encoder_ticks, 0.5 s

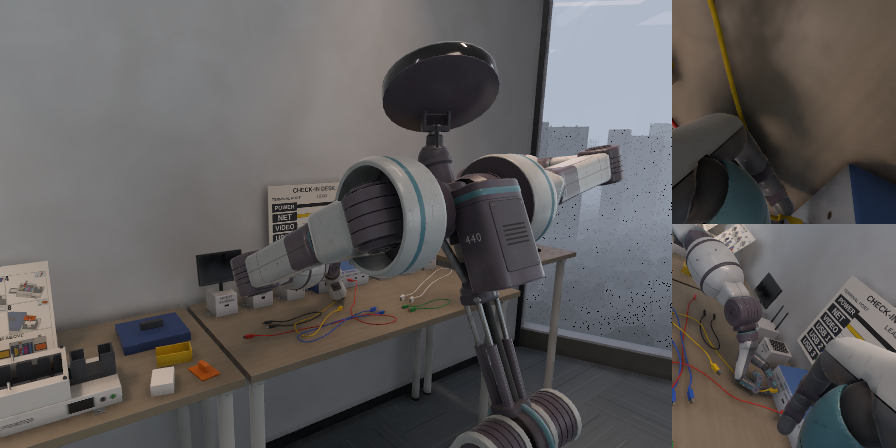R joints 40 100 -25 108 135 -44 -58, 589 -492 1088, 15 11 -98, 61 77 18, 9, tips 22 37 153, 23 79 155, 9 54 93. L joints 86 13 -87 75 55 -34 -133, 849 -233 843, 79 -59 -16, 36 23 90, 0, tips 18 -46 153, 24 -71 155, 9 -56 78. Torso joints 480. Base. Camera -573 737 1425, 81 -55 -18, -56 -83 0
2501,3189,1760,3273,3579,1545,1384,9,22,37,153,23,79,155,9,54,93,3030,2193,1062,2907,2673,1657,532,0,18,-46,153,24,-71,155,9,-56,78,480,0,0,2048

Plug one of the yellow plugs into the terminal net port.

2499,3186,1763,3271,3577,1543,1386,9,22,37,153,23,79,155,9,54,92,3038,2186,1057,2895,2681,1647,522,0,23,-67,145,28,-49,146,9,-56,78,480,0,0,2048
